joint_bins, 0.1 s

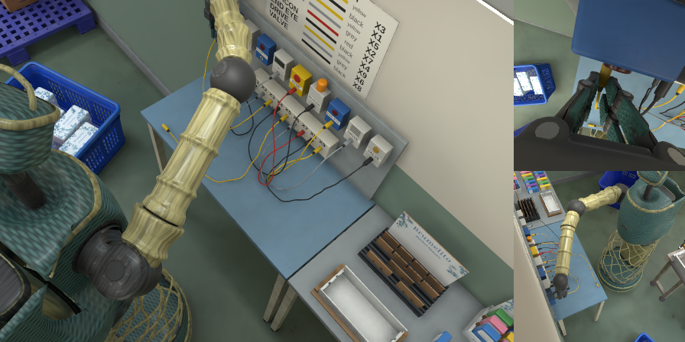R joints 113 -3 58 54 -54 -78 61, 910 163 1121, 4 -1 -100, -25 -97 0, 13. Torso joints 689. Base. Camera -40 -596 2272, 43 24 -87, 58 -81 6

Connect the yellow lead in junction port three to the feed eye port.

127 127 128 124 128 127 125 0 128 128 128 128
